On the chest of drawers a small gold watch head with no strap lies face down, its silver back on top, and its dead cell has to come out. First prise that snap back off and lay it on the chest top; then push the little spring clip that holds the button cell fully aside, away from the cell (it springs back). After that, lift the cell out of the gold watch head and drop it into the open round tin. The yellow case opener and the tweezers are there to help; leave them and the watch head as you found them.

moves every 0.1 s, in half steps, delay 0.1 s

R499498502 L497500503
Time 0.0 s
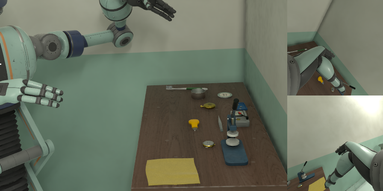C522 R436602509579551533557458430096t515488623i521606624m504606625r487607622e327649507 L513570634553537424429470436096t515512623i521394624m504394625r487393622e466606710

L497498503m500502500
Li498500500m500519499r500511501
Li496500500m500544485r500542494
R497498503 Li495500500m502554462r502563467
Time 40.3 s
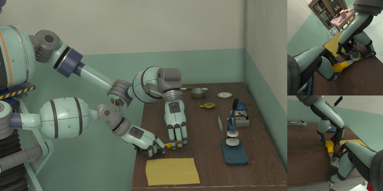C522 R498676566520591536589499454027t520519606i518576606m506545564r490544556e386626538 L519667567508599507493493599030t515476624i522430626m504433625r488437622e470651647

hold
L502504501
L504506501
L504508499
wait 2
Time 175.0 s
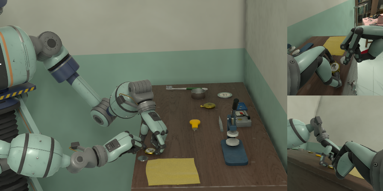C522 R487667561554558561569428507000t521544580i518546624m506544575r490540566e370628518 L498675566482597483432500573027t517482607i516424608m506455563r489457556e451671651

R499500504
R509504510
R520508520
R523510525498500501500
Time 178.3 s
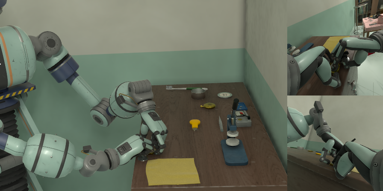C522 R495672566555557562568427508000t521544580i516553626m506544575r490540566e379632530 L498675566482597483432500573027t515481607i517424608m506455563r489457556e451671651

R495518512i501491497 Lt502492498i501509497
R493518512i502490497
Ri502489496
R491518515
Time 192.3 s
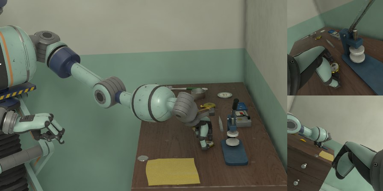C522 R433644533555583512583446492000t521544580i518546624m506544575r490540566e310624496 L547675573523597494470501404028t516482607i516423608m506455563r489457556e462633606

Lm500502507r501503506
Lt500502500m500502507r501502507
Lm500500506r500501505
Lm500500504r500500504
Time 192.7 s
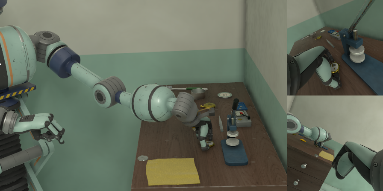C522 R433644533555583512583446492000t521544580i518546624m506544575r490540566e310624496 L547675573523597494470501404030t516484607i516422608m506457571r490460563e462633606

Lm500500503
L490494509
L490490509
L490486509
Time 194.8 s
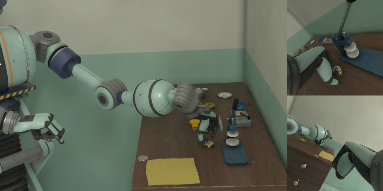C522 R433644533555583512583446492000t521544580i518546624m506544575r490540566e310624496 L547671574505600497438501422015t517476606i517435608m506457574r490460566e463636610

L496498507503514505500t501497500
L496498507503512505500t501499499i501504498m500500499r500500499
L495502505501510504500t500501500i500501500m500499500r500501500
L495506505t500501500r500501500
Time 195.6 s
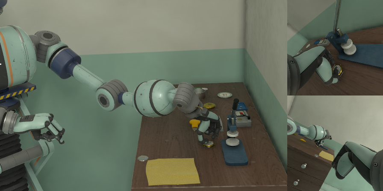C522 R433644533555583512583446492000t521544580i518546624m506544575r490540566e310624496 L547672575500600499429500430011t517471607i518435608m506457574r490460566e464638611

L495498505t500498500i500502500
Lt500499499i500501499
L495500505t500497499i500503499m500500499r500500499
Lt500499500i500501500m500499500r500501500
L493500506m500499500
L493500506t500497499i500503499m500500499r500500499
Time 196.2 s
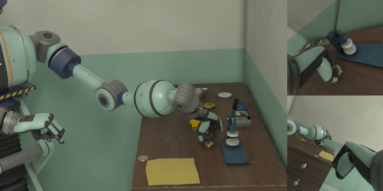C522 R433644533555583512583446492000t521544580i518546624m506544575r490540566e310624496 L547673575500600499429500430008t517469607i518437608m506456574r490460566e463638611

L495502505t500499500i500501500m500501500r500499500
L495502505t500499500i500501500
L495502503t500497499i500504499m500500499r500500499
L493502504t500500501i500500501m500500501r500500501
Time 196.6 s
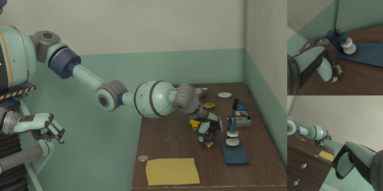C522 R433644533555583512583446492000t521544580i518546624m506544575r490540566e310624496 L547674575500600499429500430005t517467606i518439607m506457574r490459566e463638612

L495502503t500501500
L495502505i500498501r500500501
L493496506
hold
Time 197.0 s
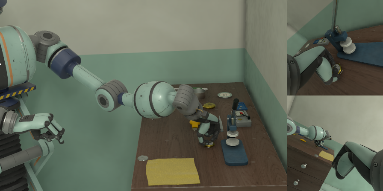C522 R433644533555583512583445492000t521544580i518546624m506544575r490540566e310624496 L547674575501600499429500430005t517468606i518440608m506457575r490459566e463638611

L495498505
hold
Li499499500
R499498502
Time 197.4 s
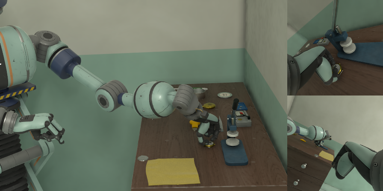C522 R433644533555583512583446492000t521544580i518546624m506544575r490540566e310624496 L547674575500600499429500430005t517468606i518439608m506457575r490459566e463639612

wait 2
L495498505
hold
L495500505
hold
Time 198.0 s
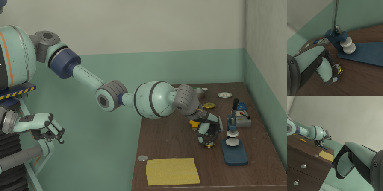C522 R433644533555583512583446492000t521544580i518546624m506544575r490540566e310624496 L547674575500600499429500430005t517468606i518439607m506457575r490459566e463639612

hold
hold
hold
L495500505503500497500i499499501
L495502503505500497500
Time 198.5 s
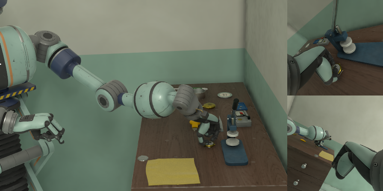C522 R433644533555583512583446492000t521544580i518546624m506544575r490540566e310624496 L547674575500600499429500430005t517468606i518439607m506457575r490459566e463639612

L493502504503500497500t500500501
hold
Lt500500501
L495502505
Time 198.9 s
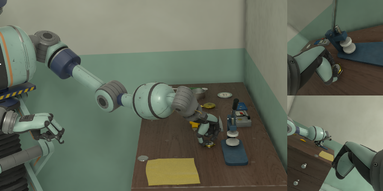C522 R433644533555583512583445492000t521544580i518546624m506544575r490540566e310624496 L547674575503600502429503430005t517467606i518438608m506457575r490459566e463639611

hold
Li499500501
Lt500499501i500501501
Lt500496500i500505500
L495500505i501505500
hold
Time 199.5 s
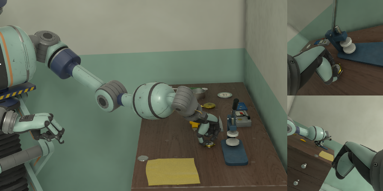C522 R433644533555583512583445492000t521544580i518546624m506544575r490540566e310624496 L547674575503600502429503430002t517465606i518440608m506457575r490459566e463639611

hold
Lt500499500
Lt500501499i500502499m500500499r500500499
Lt500499498i500504498m500500497r500500497
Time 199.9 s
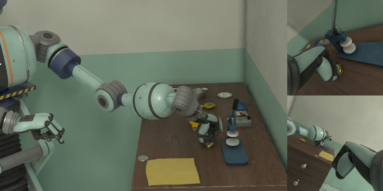C522 R433644533555583512583446492000t521544580i518546624m506544575r490540566e310624496 L547674575502600502429503430000t517463606i519443608m506457575r490459566e463639611

hold
L493500504m500500497r500500497
Lt501497499m500500497r500500497
Li501503500m500500497r500500497
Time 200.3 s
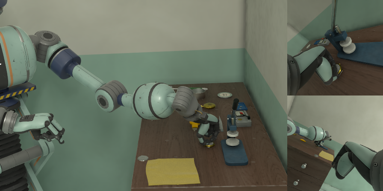C522 R433644533555583512583446492000t521544580i518546624m506544575r490540566e310624496 L547674575502600502429503430000t517464605i519444607m507457572r490459563e463639611

L495500505m500500497r500500497
R499500502 Lm500500497r500499497
Lt500496499i500503499m500500497
hold
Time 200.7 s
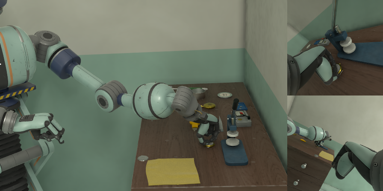C522 R433644533555583512583445492000t521544580i518546624m506544575r490540566e310624496 L547674575503600502429503430000t518464606i519445607m507457567r490459559e463639611

Lm500499498r500499499
hold
hold
L495496505
L495494505
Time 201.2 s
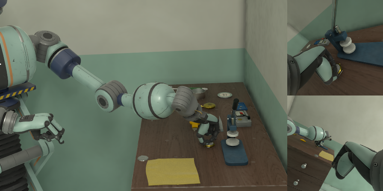C522 R433644533555583512583445492000t521544580i518546624m506544575r490540566e310624496 L547674575503600502429503430000t517464606i519445607m507456565r490458557e463639611

L495488505
L495482505t500498499i500502499m500500501r500500501
L495478505m500500502r500501502
L495478505
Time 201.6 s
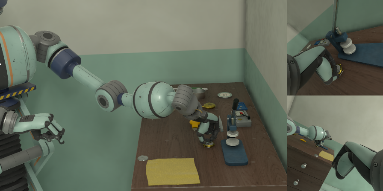C522 R433644533555583512583446492000t521544580i518546624m506544575r490540566e310624496 L547672575502600502429503430000t517464606i519445608m507456565r490458558e463638611

L495478505m500500502r500501502
L495478505
hold
hold
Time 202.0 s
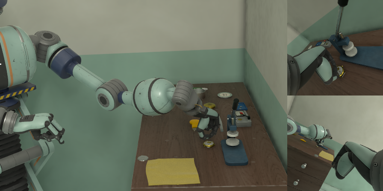C522 R433644533555583512583446492000t521544580i518546624m506544575r490540566e310624496 L547669575502600502429503430000t517464606i519445608m507456567r490459560e464637611

hold
hold
hold
L488484518496502493500
L481472532493504487500
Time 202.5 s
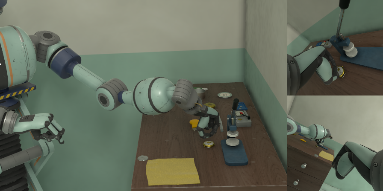C522 R433644533555583512583446492000t521544580i518546624m506544575r490540566e310624496 L547667576504600501429503430000t517464606i519445608m507456567r490459560e463639612

L481468553492504484500
L484468572493504481500
L489474590497504480500t501497499i501503499
L492484597499502482500
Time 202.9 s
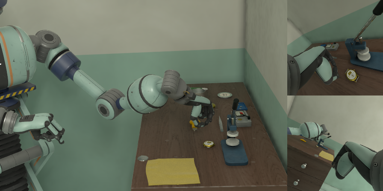C522 R433644533555583512583446492000t521544580i518546624m506544575r490540566e310624496 L545662587516599496427509432000t517464606i519445608m507456567r490459560e461650621

L499490598502502483500t501496498i501504498m500500499r500499499
L501490599502502483500t500496498r500499498
L499490599504502482500t500497498i500503498
L499490598504502484500t500498499r500501500
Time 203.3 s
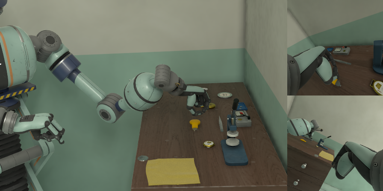C522 R433644533555583512583446492000t521544580i518546624m506544575r490540566e310624496 L545659607528596496428519433000t518464606i519445608m507456566r490458559e459661637

L501492597502502485500m500500501r500501501e492520572
L501492599502502485500t500497499
L501494599503502489500r500500501
L501496597504502493500
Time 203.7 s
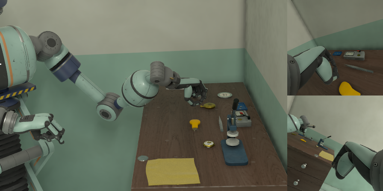C522 R433644533555583512583446492000t521544580i518546624m506544575r490540566e310624496 L546657630539592498430529435000t517464607i519445608m507456567r490459560e455668659

L503498598503502497500
L503500598504502501500
L505502598505502505500
L505504598506502507500e499488552
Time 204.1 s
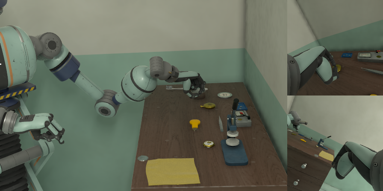C522 R433644533555583512583446492000t521544580i518546624m506544575r490540566e310624496 L547657647540592500429531437000t517464607i519445608m507456567r490459560e452669669

L505504596504502509500
L504504594504502509500
L504504586504502509500
L504504578506502509500
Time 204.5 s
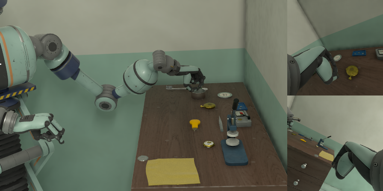C522 R433644533555583512583446492000t521544580i518546624m506544575r490540566e310624496 L548658667535594502426529439000t517464607i519445608m507456567r490459560e450668681

L504502569506502507500
L502502562503502505500
L501508551
L501514541501500502500
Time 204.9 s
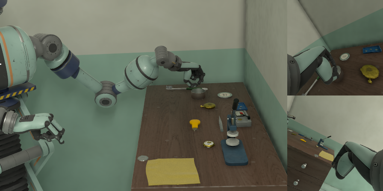C522 R433644533555583512583446492000t521544580i518546624m506544575r490540566e310624496 L549659681530595505424527441000t517464607i519445608m507456567r490459560e449666688

L499520529501500502500
L499518519
L499512511
hold
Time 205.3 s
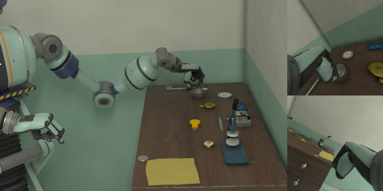C522 R433644533555583512583446492000t521544580i518546624m506544575r490540566e310624496 L549663686529596505423526442000t517464607i519445608m507456567r490459560e446666690

hold
Li500502499m500500501
L499500502t500499499i500501499
L499502504t500501500i500500499m500500499
Li500499500m500500499
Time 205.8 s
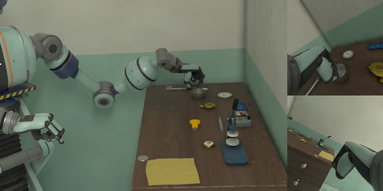C522 R433644533555583512583446492000t521544580i518546624m506544575r490540566e310624496 L549663686529595505423527442000t517464607i519445608m507456568r490459560e446667690

L501500502t500501500
L501500502t500503500i499495501m500500502r500500502
L499498502t500506501i499492500m500501504r500501504
L497492503t500509500i499490500m500502504r500501504
